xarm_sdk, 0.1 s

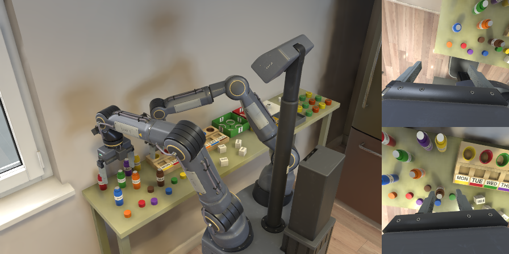R 499 88 150, 12 1 -99, 11 -99 1, 48. L 423 342 242, 0 0 -100, 0 -100 0, 110. Camera -459 908 1053, 58 -62 -53, -74 -67 -2
right.set_servo_cartesian([499.1, 88.2, 150.4, 179.7, -7.2, 6.2])
right.set_gripper_position(372)
left.set_servo_cartesian([422.5, 341.7, 242.1, 180.0, 0.1, 0.0])
left.set_gripper_position(850)

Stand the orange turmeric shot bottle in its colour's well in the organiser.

right.set_servo_cartesian([519.3, 140.6, 136.5, 179.5, -8.5, 7.3])
left.set_servo_cartesian([422.5, 341.6, 242.1, 180.0, 0.1, 0.0])
